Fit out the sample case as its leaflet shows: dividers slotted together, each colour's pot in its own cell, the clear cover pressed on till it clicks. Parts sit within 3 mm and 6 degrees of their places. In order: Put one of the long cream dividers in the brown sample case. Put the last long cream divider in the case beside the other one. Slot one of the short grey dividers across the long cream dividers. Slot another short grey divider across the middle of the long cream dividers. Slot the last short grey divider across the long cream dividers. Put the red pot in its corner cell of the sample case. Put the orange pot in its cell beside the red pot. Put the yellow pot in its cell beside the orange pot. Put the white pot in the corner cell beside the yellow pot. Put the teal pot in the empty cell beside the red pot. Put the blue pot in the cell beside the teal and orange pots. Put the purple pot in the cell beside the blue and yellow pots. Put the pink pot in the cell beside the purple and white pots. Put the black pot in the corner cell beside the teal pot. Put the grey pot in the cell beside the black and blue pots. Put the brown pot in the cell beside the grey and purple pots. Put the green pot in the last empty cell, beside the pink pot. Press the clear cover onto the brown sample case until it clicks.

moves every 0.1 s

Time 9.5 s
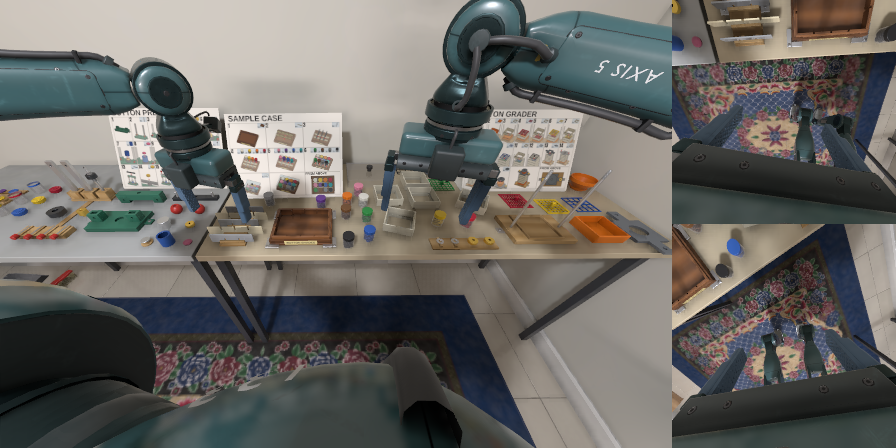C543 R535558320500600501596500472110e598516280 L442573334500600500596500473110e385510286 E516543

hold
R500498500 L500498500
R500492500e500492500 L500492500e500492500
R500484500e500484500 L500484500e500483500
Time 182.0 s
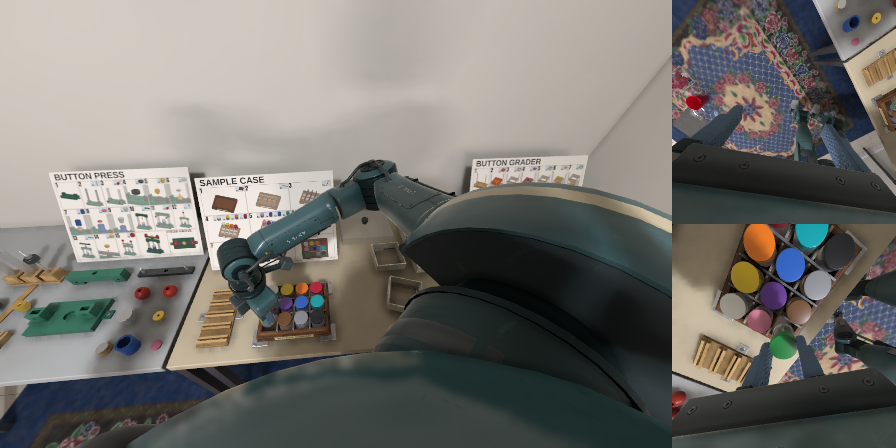C543 R456635313500600500576500435034e521563345 L380573229500600500571500571110e394510156 E455543

R500504500
R500508500
R500511499
R500511500
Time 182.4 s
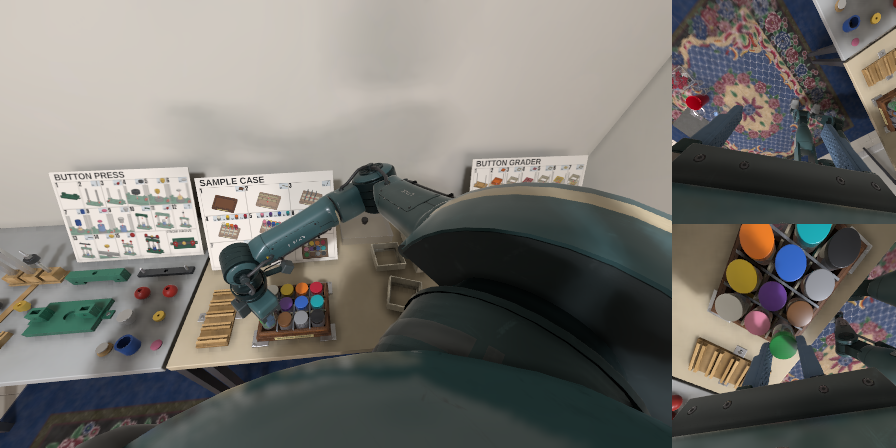C543 R456638313500600500576500435034e521564345 L380573229500600500571500571110e394510156 E455543

R500513500
R500515500
R500512500
R500507500
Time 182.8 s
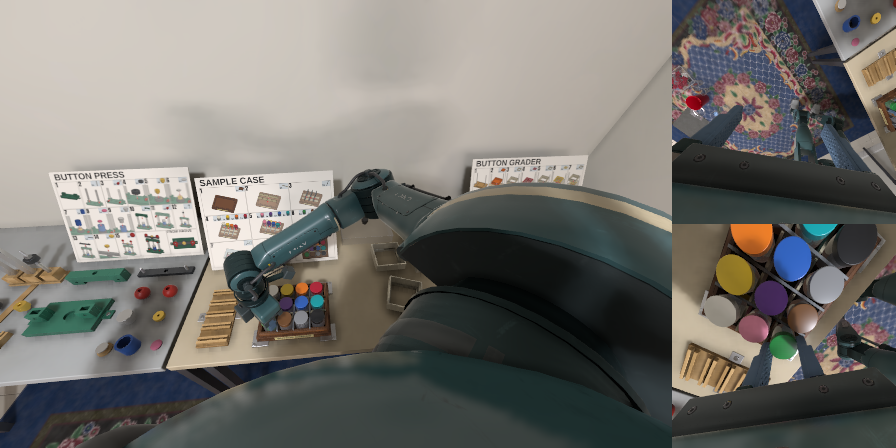C543 R456644313500600500576500435034e520567344 L380573229500600500571500571110e394510156 E455543

R500503500
R500501500
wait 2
R500500500500500500514
hold
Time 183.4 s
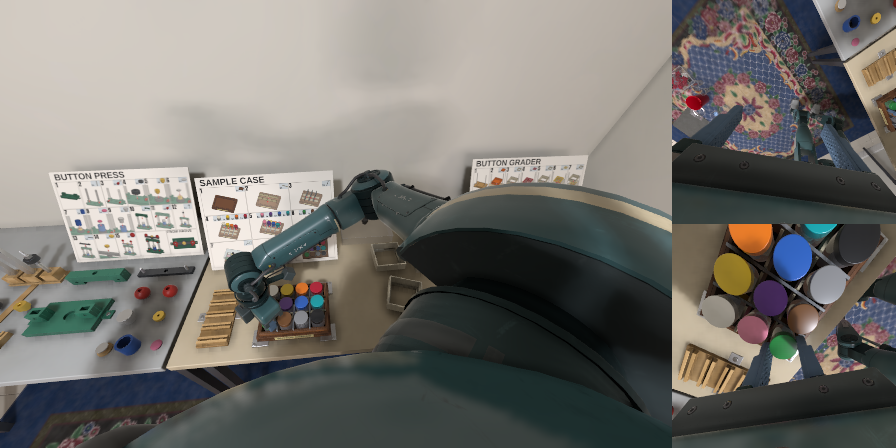C543 R456644313500600500576500435034e520567344 L380573229500600500571500571110e394510156 E455543

hold
hold
hold
hold
R500495500
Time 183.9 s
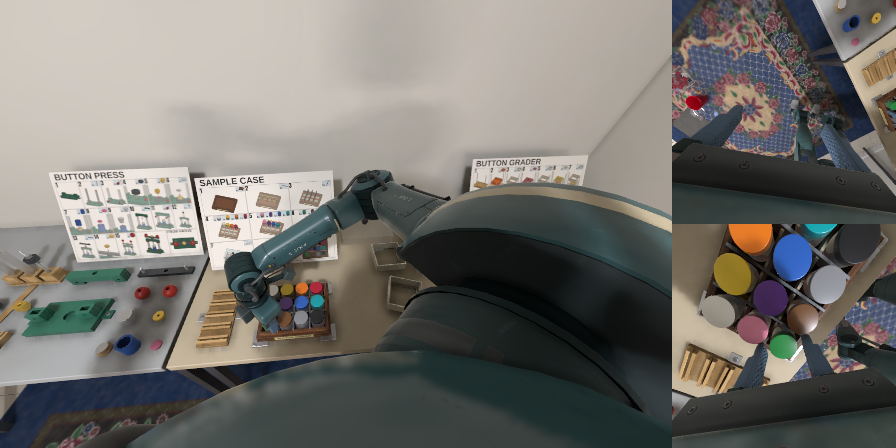C543 R456644313500600500576500435048e520567344 L380573229500600500571500571110e394510156 E455543

R500486500
R505481505
R515482513500499500500
R527486523500498500500
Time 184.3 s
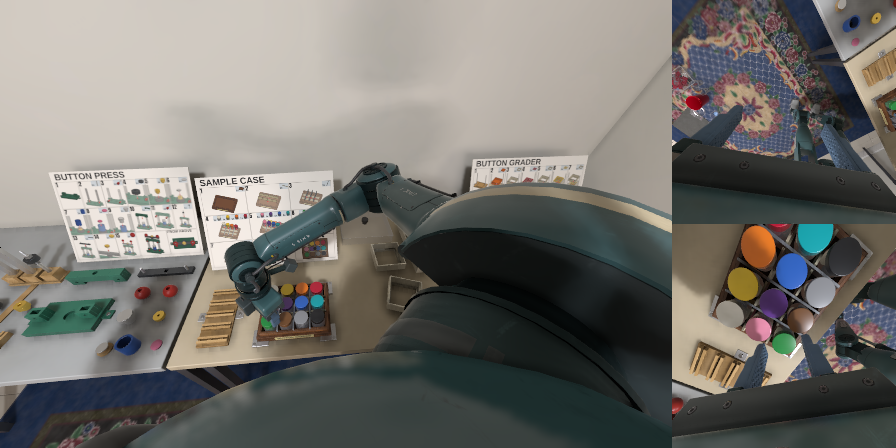C543 R458639314500600500577500436048e524563346 L380573229500600500571500571110e394510156 E455543

R540491533500497500500
R547495539500497500500
R550498541500496500500
R550500542500495500500
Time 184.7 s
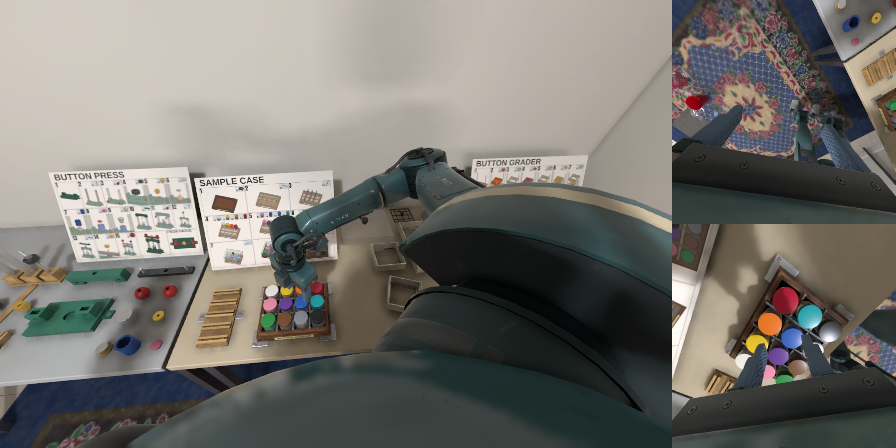C543 R478635331499600500580501440048e547557348 L380573229500600500571500571110e394510156 E455543

R551500542500495499500
R549500542500496499500
R548500544500496500500
R546500546500496500500
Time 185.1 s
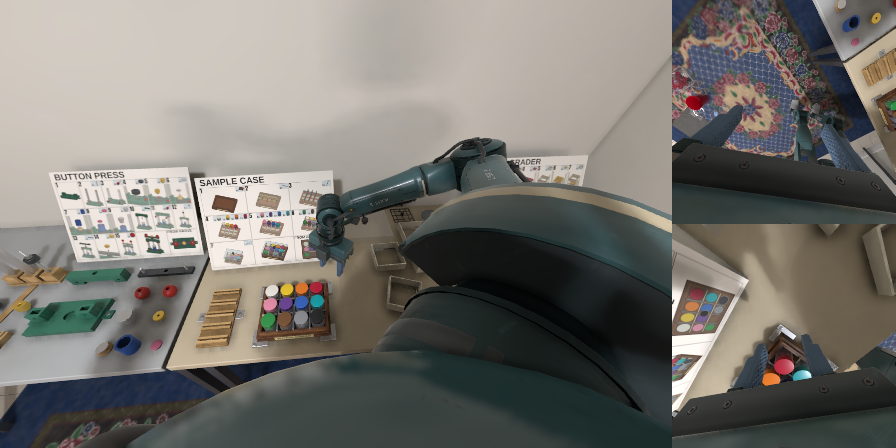C543 R497635347500600500583500445048e568551343 L380573229500600500571500571110e394510156 E455543

R543499549500496500500
R538499553500496500500
R533500556500496499500e505494498
R527500558500496499500e495497503
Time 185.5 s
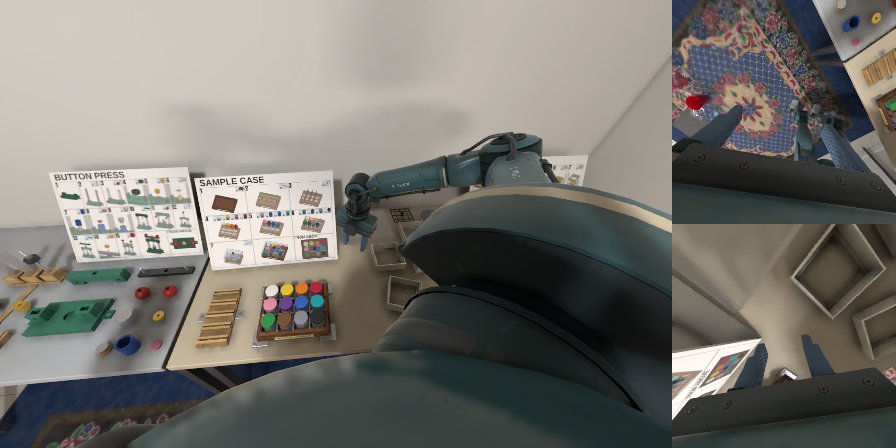C543 R516635372500600499587500450048e575547340 L380572229500600500571500571110e394510156 E455543

R521499561501496500500
R517500562501496500500
R514501561500496500500
R511502551500496500500
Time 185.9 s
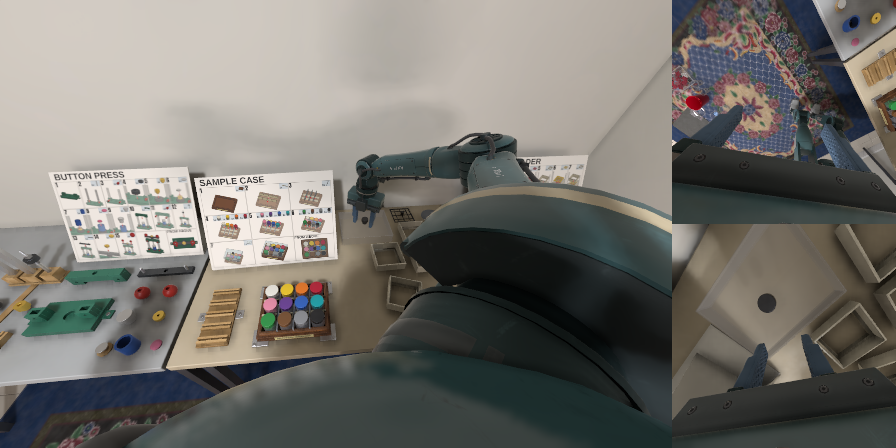C543 R525634399499600499589500455048e566550344 L380572229500600500571500571110e394510156 E455543

R508504537
R504506521501498499500
R501507508
R500506502
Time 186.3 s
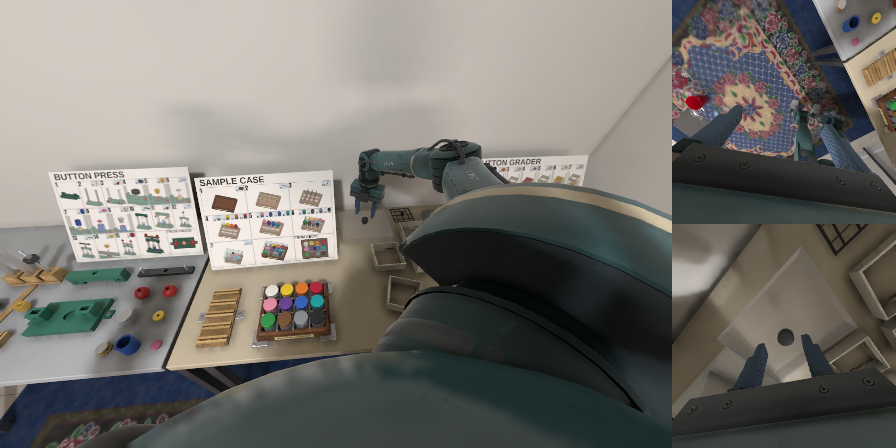C543 R527636409500600499591500458048e557554347 L380572229500600500571500571110e394510156 E455543

hold
hold
hold
hold
hold
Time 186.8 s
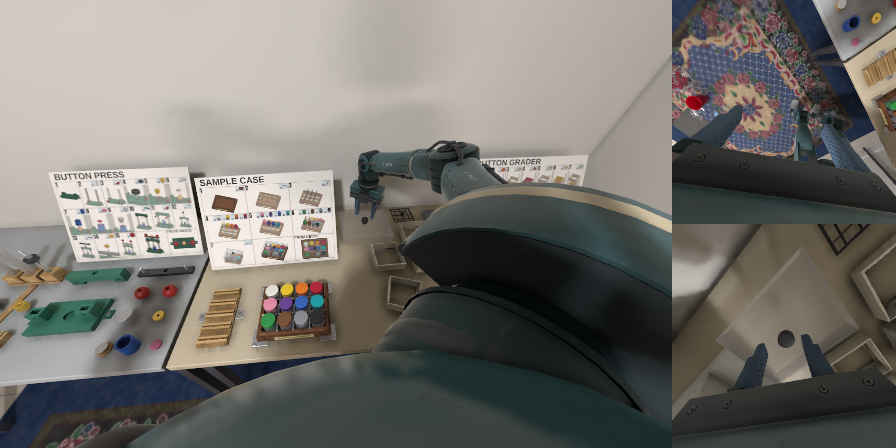C543 R527637410500600500591500458048e556554347 L380572229500600500571500571110e394510156 E455543

R501508499
R502516498
R501520498
R500518499
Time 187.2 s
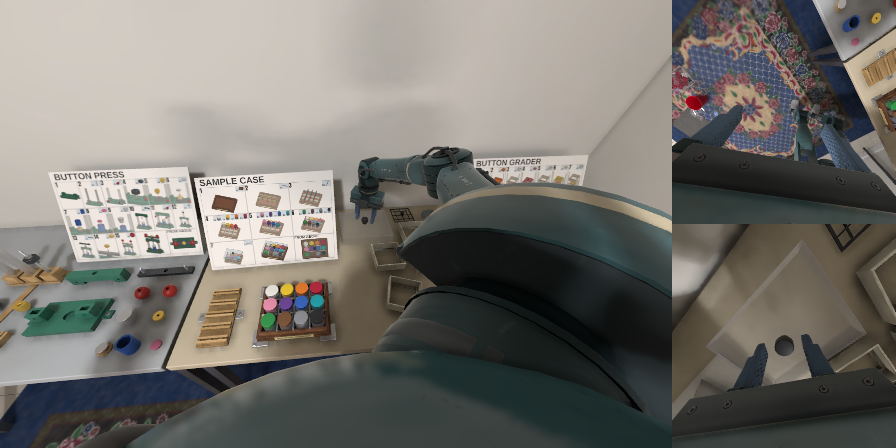C543 R527643409500600500591500458048e555557347 L380572229500600500571500571110e394510156 E455543

R500511500
hold
R500500500
hold
R500500500500500500460
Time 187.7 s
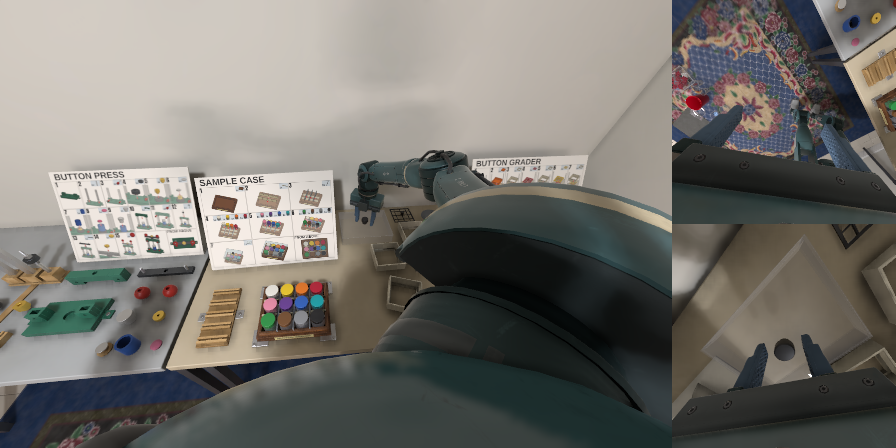C543 R527645409500600500591500458048e553558347 L380572229500600500571500571110e394510156 E455543

R500500500500500500460
R500500500500500500460
R500500500500500500464
hold
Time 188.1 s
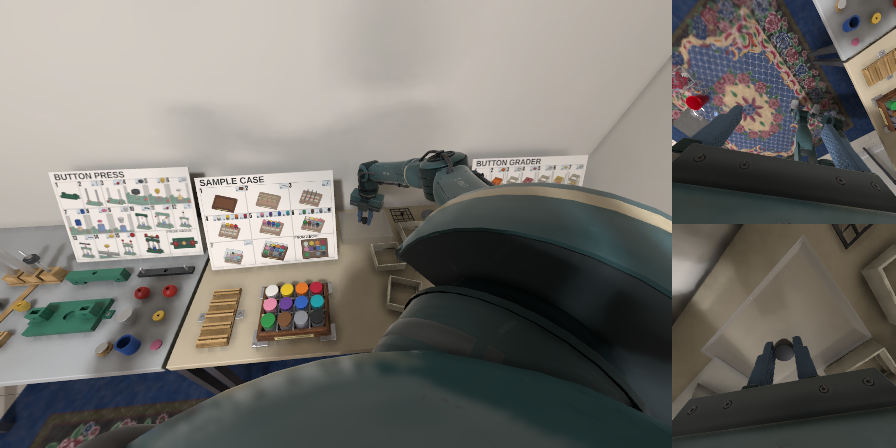C543 R527645409500600500591500458025e553558347 L380572229500600500571500571110e394510156 E455543

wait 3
R500498500
R500489500
R500477500
R500465499
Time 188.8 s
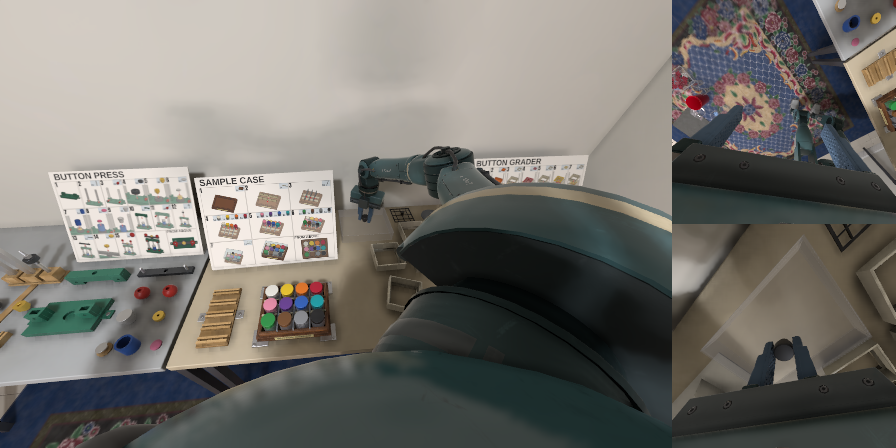C543 R527641409500600500591500458025e556556346 L380572229500600500571500571110e394510156 E455543

R501459496
R503466485
R504477471
R506487456
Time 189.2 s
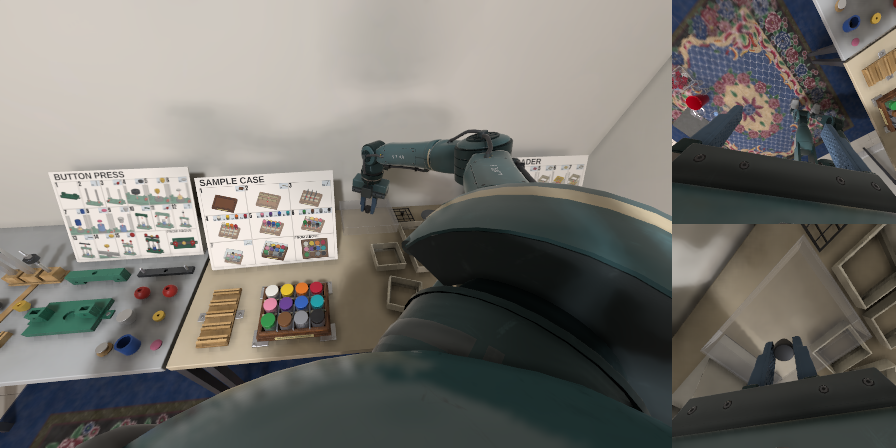C543 R529627402500600500591500458025e568548344 L380572229500600500571500571110e394510156 E455543

R508494445
R509499439
R508500438
R506500437
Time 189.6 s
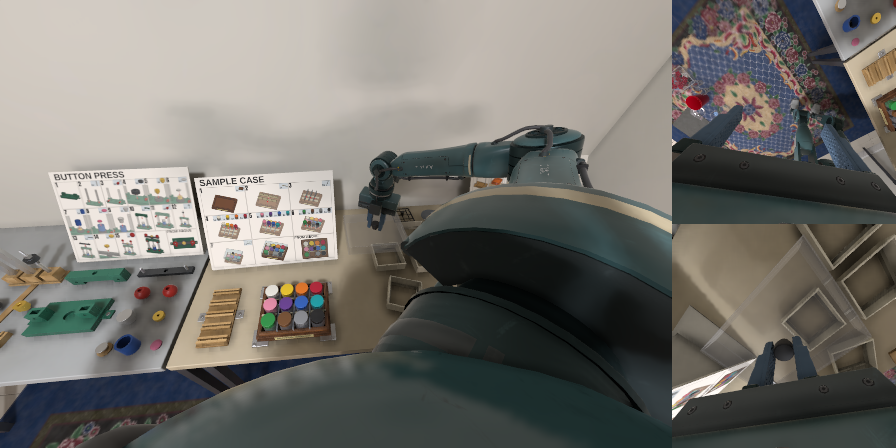C543 R531625381500600501591500458025e586542333 L380572229500600500571500571110e394510156 E455543

R504500438
R495500439
R484501441
R470501448500500500500
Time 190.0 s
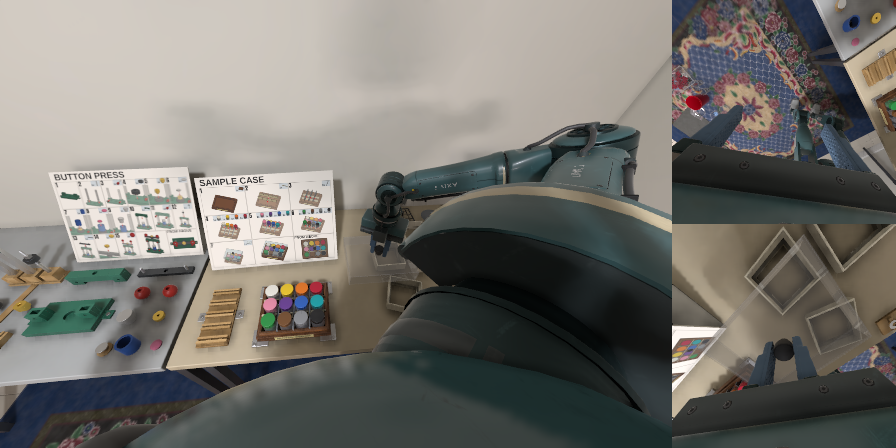C543 R530625352500600501591500458025e593539327 L380572229500600500571500571110e394510156 E455543

R459500457
R450500467
R444501474e454517534
R442501480e447515533
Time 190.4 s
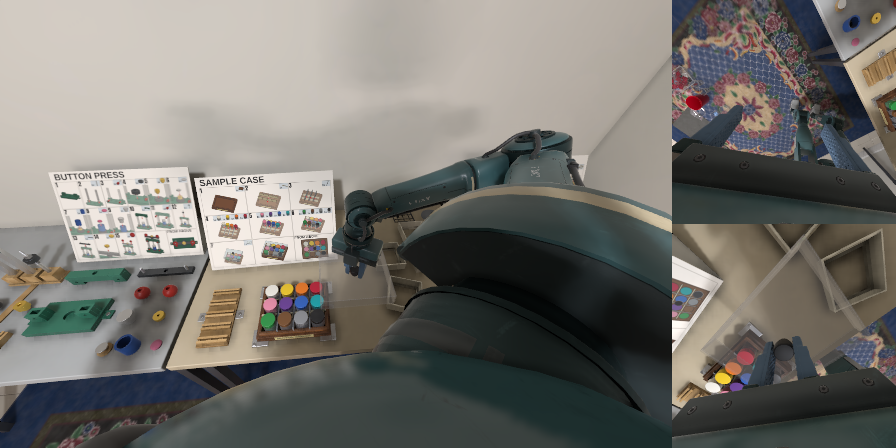C543 R509626336500600501591500458025e579546338 L380572229500600500571500571110e394510156 E455543

R441499484e442513529
R440500482
R442501483
R447504485
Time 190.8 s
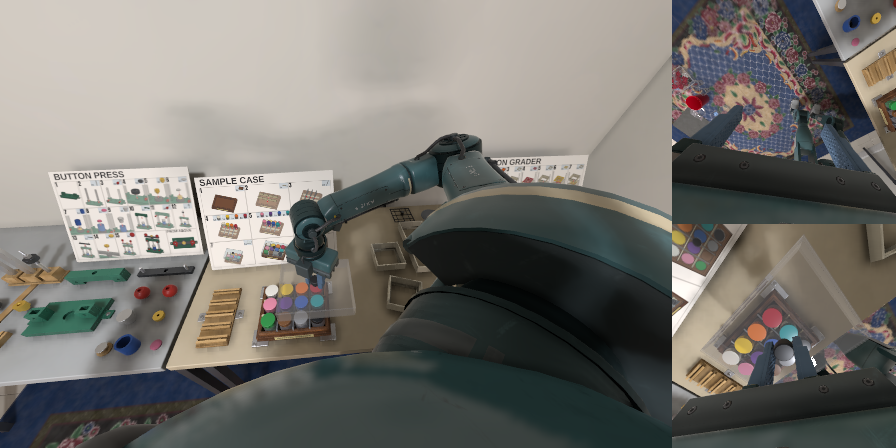C543 R484626329500600501591500458025e553552348 L380572229500600500571500571110e394510156 E455543

R457508488
R474512492
R490516496
R498513499
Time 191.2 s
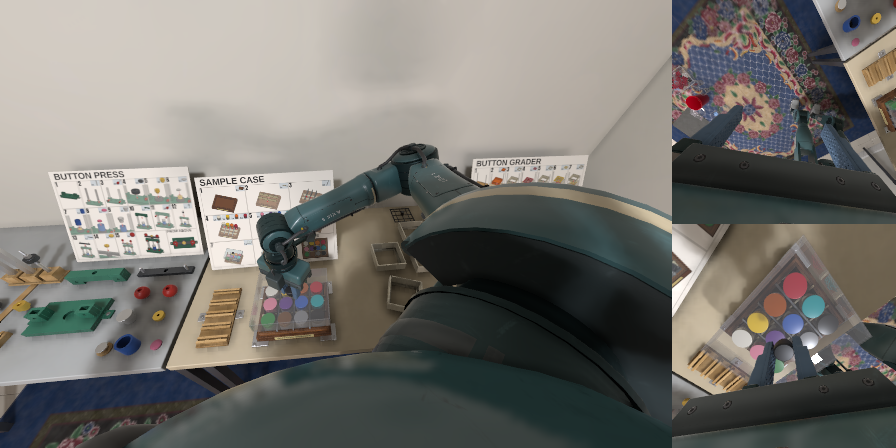C543 R471631325500600501591500458025e539556349 L380572229500600500571500571110e394510156 E455543

R500508500
R500503500
hold
hold
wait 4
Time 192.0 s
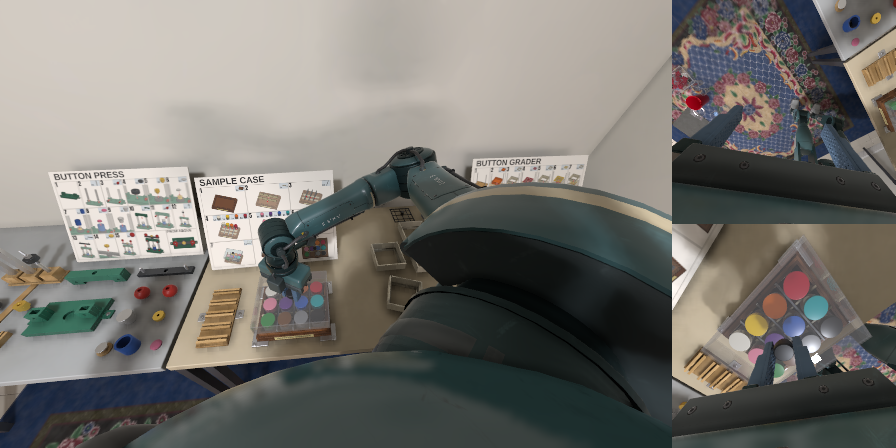C543 R471633325500600500591500458025e539557348 L380572229500600500571500571110e394510156 E455543

R500504500
R500509500
R500510499
R500508499
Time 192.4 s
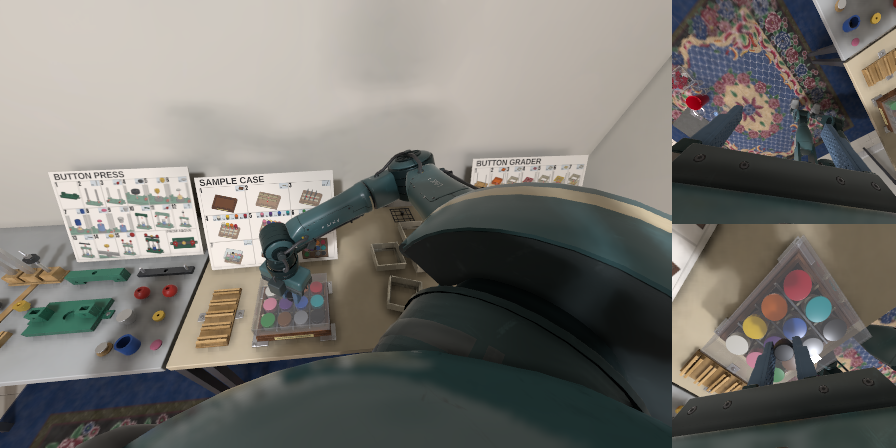C543 R471637325500600500591500458025e538559348 L380572229500600500571500571110e394510156 E455543

R501507500
R501506500
R500503500
hold
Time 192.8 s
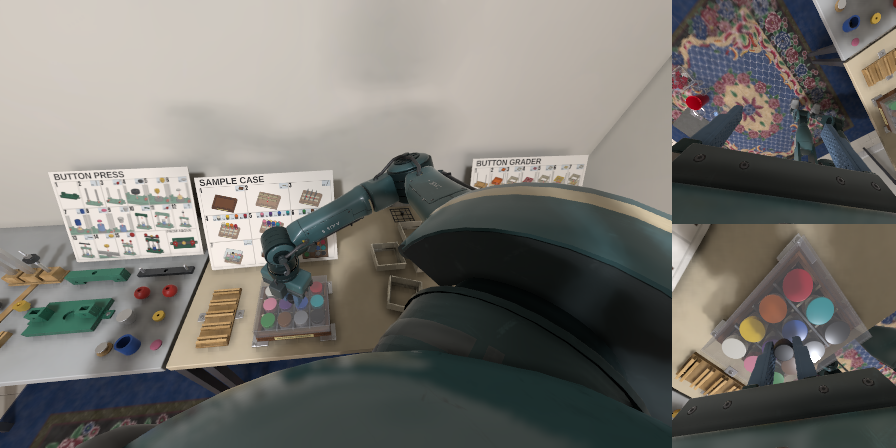C543 R471639325500600501591500458025e538560348 L380572229500600500571500571110e394510156 E455543

hold
R500502500
R500505500
R500506500
R500508500
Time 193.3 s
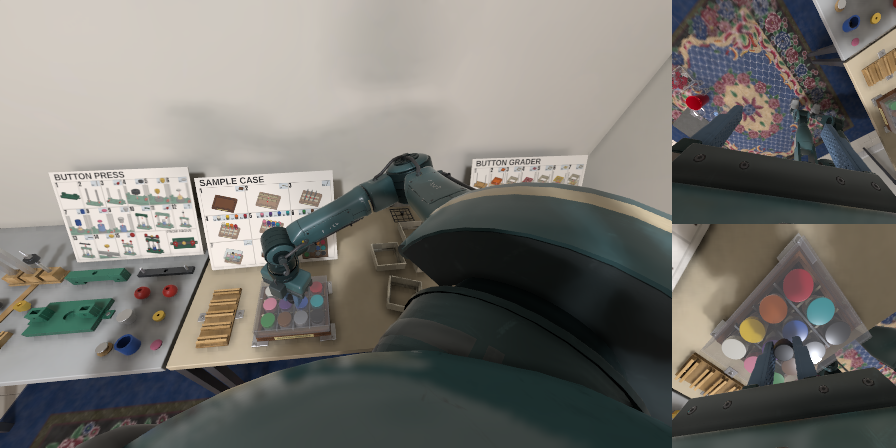C543 R471639325500600500591500458025e538560348 L380572229500600500571500571110e394510156 E455543

R500510500
R500511500
R500513500
hold
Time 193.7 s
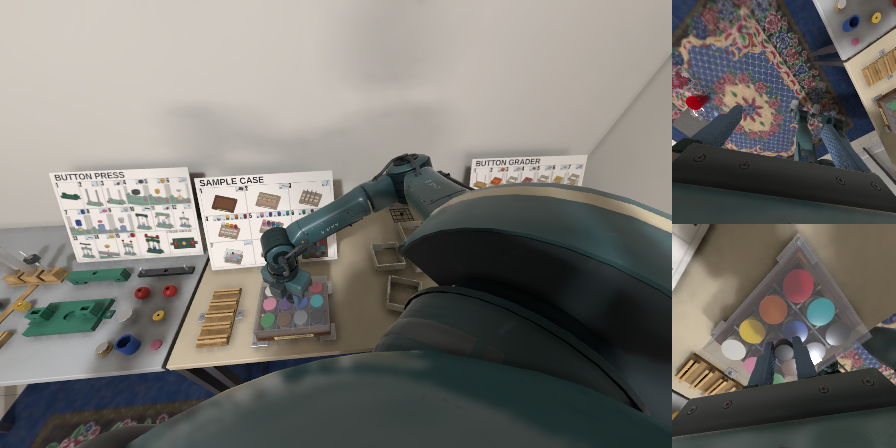C543 R471640326500600501591500458025e537561348 L380572229500600500571500571110e394510156 E455543

R500513499
R500512499
R500509499
R500505499
R500502499
R500499499
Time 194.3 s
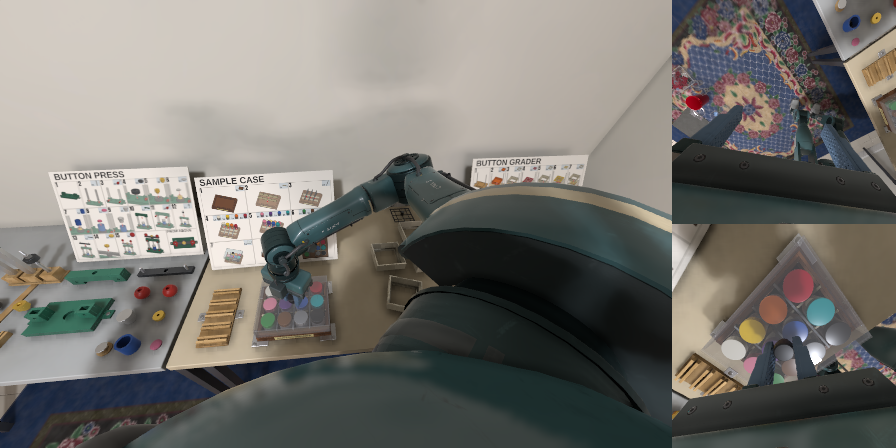C543 R471639325500600501591500458025e538560348 L380572229500600500571500571110e394510156 E455543

R500498499
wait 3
R499497500
hold
hold
R500499500
hold
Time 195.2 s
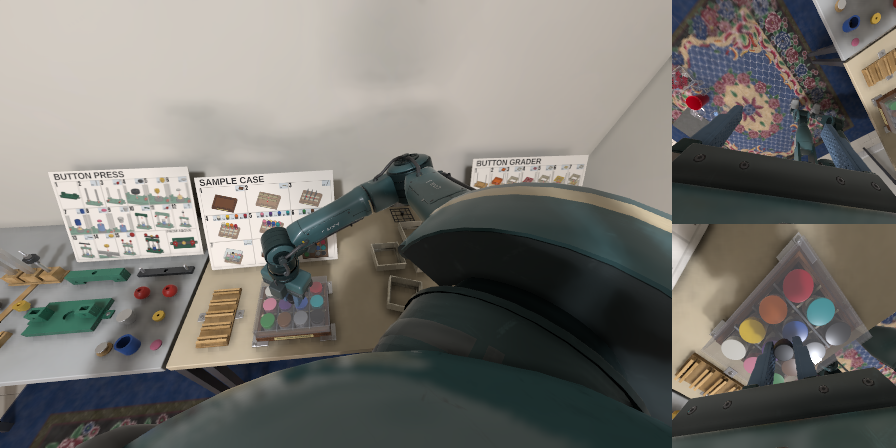C543 R471639325500600501591500458025e538560348 L380572229500600500571500571110e394510156 E455543

hold
hold
R500499500
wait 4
R500500500500500500523
hold
hold
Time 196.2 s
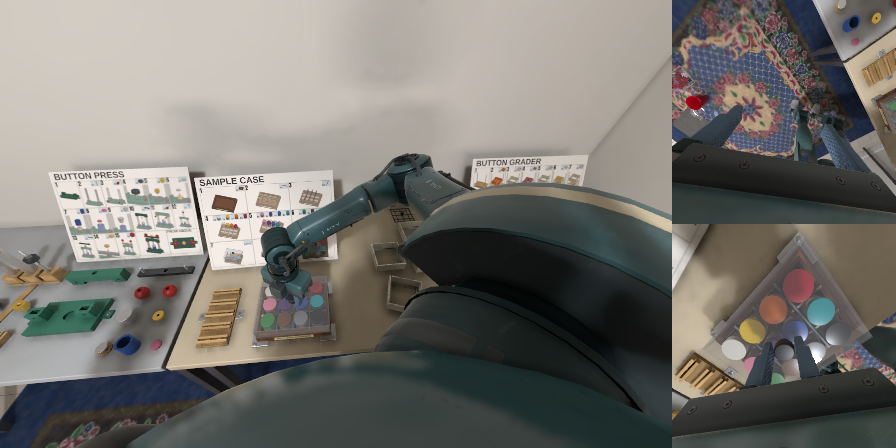C543 R471639325500600501591500458034e538560348 L380572229500600500571500571110e394510156 E455543

hold
hold
hold
R500493500
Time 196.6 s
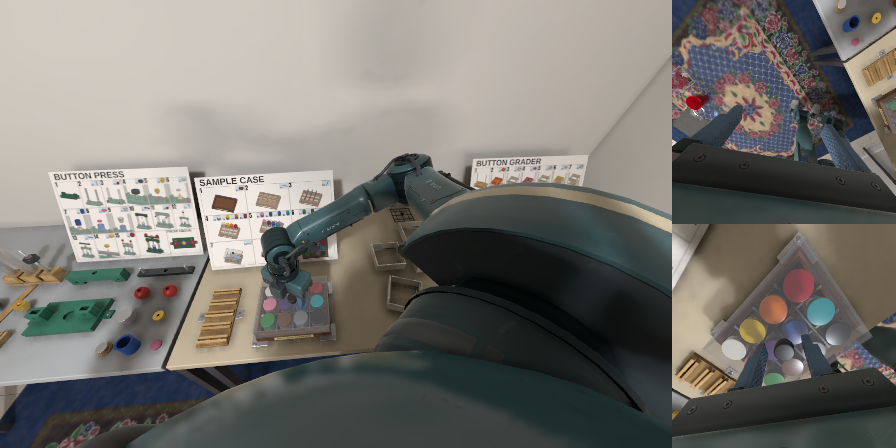C543 R471639325500600501591500458048e538560348 L380572229500600500571500571110e394510156 E455543

R501481500
R501467498
R501456492
R501454481
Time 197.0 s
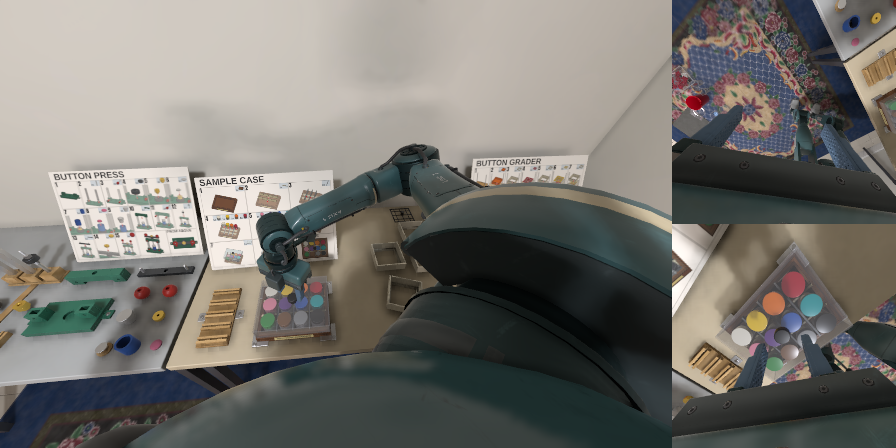C543 R471626323500600500591501458048e540555349 L380572229500600500571500571110e394510156 E455543

R502460469
R503470464500500500500
R503480468
R502489479
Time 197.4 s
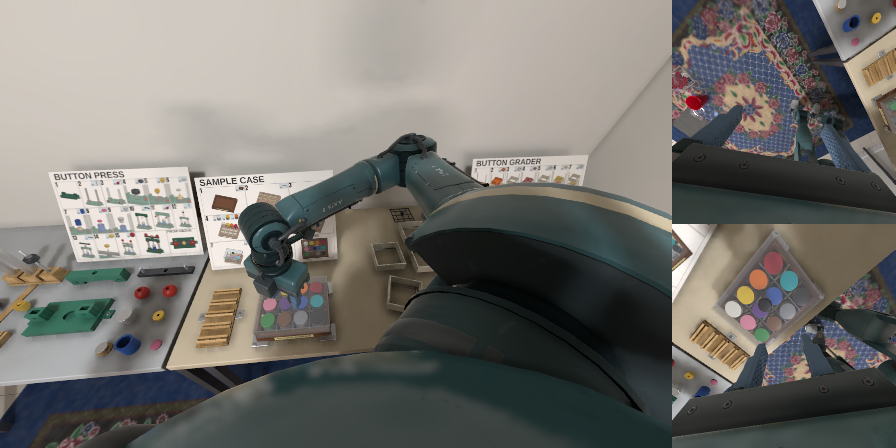C543 R472612310499600501591501458048e536552350 L380572229500600500571500571110e394510156 E455543

R501496491
hold
hold
hold
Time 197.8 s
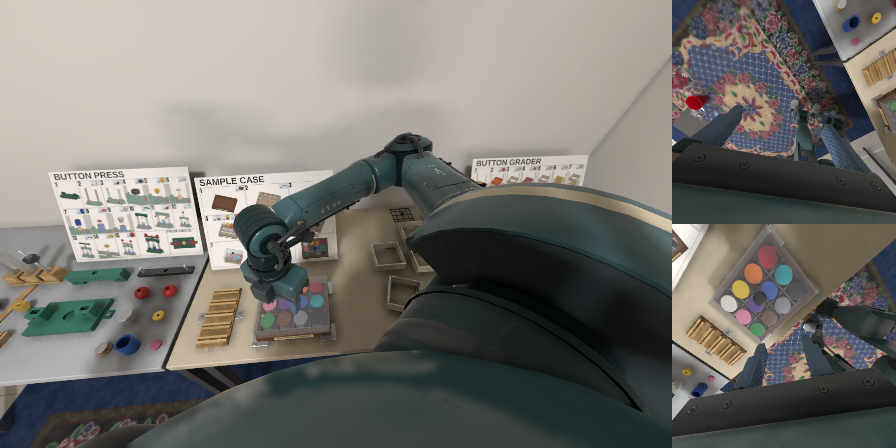C543 R473611308499600501591501458048e534552350 L380572229500600500571500571110e394510156 E455543

hold
hold
hold
hold
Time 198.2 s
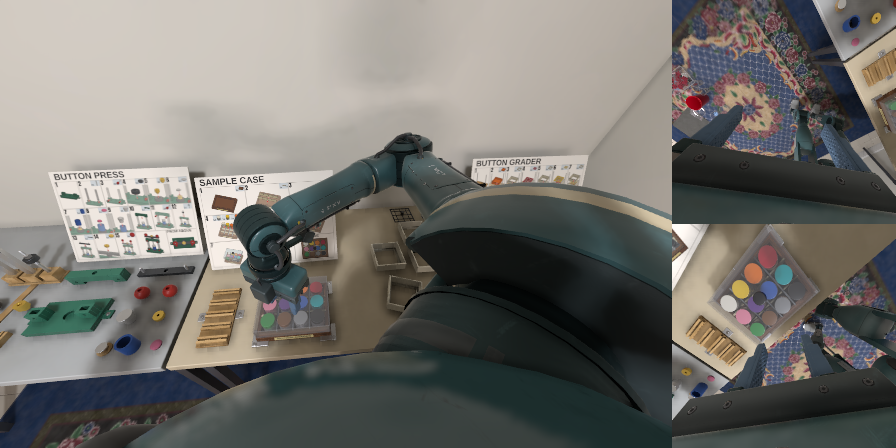C543 R473611308499600500591501458048e535552350 L380572229500600500571500571110e394510156 E455543

hold
hold
hold
hold
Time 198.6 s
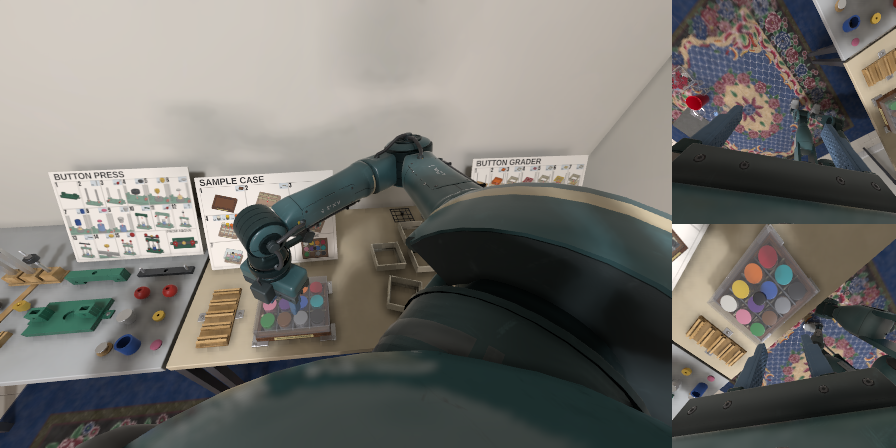C543 R473611308499600500591501458048e535552350 L380572229500600500571500571110e394510156 E455543

done
